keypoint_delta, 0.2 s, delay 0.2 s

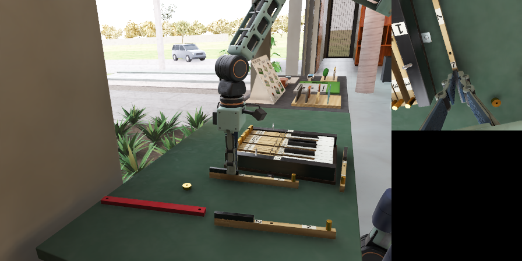R 86 374 758, -1 100 0, -33 0 -94, 9. Base. Camera 405, -2 32 95, 100 5 0

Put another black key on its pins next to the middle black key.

R501496500497501492503501509 B500500500
